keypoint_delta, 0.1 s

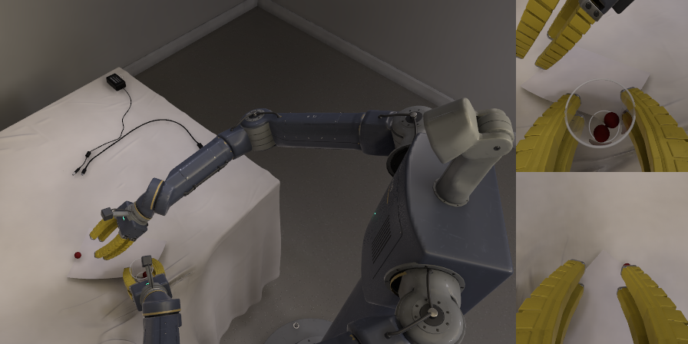R -325 1165 639, -70 64 -31, -40 1 92, 41. L -205 1196 588, -37 56 74, 89 0 45, 46. Camera 1288, 8 77 63, 99 -10 0

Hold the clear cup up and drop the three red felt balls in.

R478534498487498517499498512 L508500492496500497504500500
